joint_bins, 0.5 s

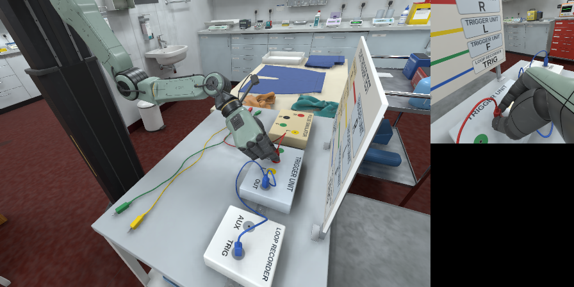R joints -5 21 78 -33 -55 94, 799 -9 65, 60 22 -77, 39 -92 4, 3, tips 20 42 149, 21 72 150, 8 55 75, -14 52 67. Torso joints 720. Base. Camera 883 -455 433, -42 69 -59, 88 47 -8

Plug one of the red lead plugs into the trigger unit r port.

128 128 128 128 128 128 29 128 121 128 127 135 129 128 127 133 128 125 134 128 128 128 128
